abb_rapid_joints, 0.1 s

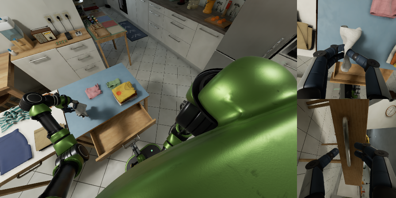R joints -103 -18 87 -41 -83 114, 240 -1 740, 99 0 -15, 15 0 99, 38, tips 0 -28 145, 12 27 146, -12 27 146. L joints 7 30 89 44 -105 105, 659 213 980, 15 -2 -99, 12 -99 3, 0, tips 0 8 142, 12 -9 145, -12 -10 145. Torso joints 628. Base. Camera 89 -39 1620, 43 -31 -85, -58 -82 0
T_ROB_R: MoveAbsJ [-103.4,-18.1,86.8,-40.8,-82.5,114.0], vmax, fine, tool0;
T_ROB_R: g_MoveTo 37.7;
T_ROB_R: Set_thumb [0.0,-28.0,145.5];
T_ROB_R: Set_index [11.5,26.8,146.2];
T_ROB_R: Set_middle [-11.5,26.9,146.3];
T_ROB_L: MoveAbsJ [6.9,30.3,88.9,43.7,-105.0,104.6], vmax, fine, tool0;
T_ROB_L: g_MoveTo 0.0;
T_ROB_L: Set_thumb [0.0,7.8,142.3];
T_ROB_L: Set_index [11.5,-9.0,144.6];
T_ROB_L: Set_middle [-11.5,-9.6,145.1];
Set_torso [628.2];
Set_base [0.0,0.0,0.0];

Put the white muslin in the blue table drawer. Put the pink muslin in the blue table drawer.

T_ROB_R: MoveAbsJ [-101.7,-21.4,96.8,-36.6,-84.1,109.6], vmax, fine, tool0;
T_ROB_R: g_MoveTo 38.0;
T_ROB_R: Set_thumb [0.0,-28.1,145.4];
T_ROB_R: Set_index [11.5,26.2,146.1];
T_ROB_R: Set_middle [-11.5,26.2,146.2];
T_ROB_L: g_MoveTo 0.4;
T_ROB_L: Set_thumb [0.0,2.1,139.9];
T_ROB_L: Set_index [11.5,-4.8,143.1];
T_ROB_L: Set_middle [-11.5,-4.1,142.6];
Set_base [0.1,0.0,0.0];
